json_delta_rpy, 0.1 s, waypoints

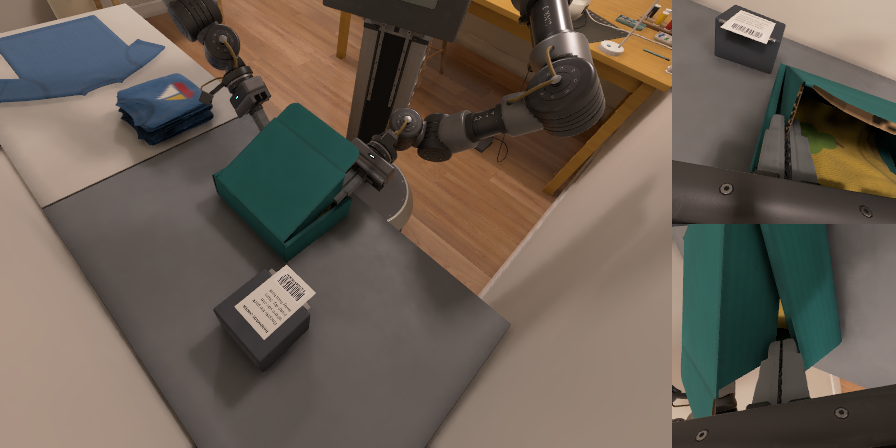R 505 -140 85, 33 69 -64, -28 -58 -77, 1. L 599 60 83, 86 -38 -34, -36 -93 10, 2. Base. Camera 1035 167 625, -56 -13 -82, -36 93 10

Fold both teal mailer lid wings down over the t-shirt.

{"right": {"position": {"x": -8.6, "y": -17.6, "z": 15.1}, "rotation": {"roll": -0.6, "pitch": 0.2, "yaw": 0.3}, "grip": 0.06}, "left": {"position": {"x": -0.5, "y": -0.9, "z": -0.3}, "rotation": {"roll": 0.2, "pitch": 0.5, "yaw": -0.3}, "grip": 0.04}, "base": {"forward": 0.5, "left": 0.0, "turn_left": 0.0}}
